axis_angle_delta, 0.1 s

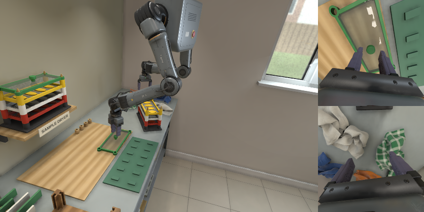R 339 -260 982, 0 0 -100, 57 82 0, 94. L 185 299 875, -1 0 -100, -97 26 0, 44. Base. Camera -461 1052 1546, 39 -81 -43, -87 -48 11

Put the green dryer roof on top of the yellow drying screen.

right position: 0.0 0.0 0.0
left position: 0.0 -0.1 -0.9; rotation: 0.00 -1.00 0.00 0.5
base: 0.0 0.0 0.0
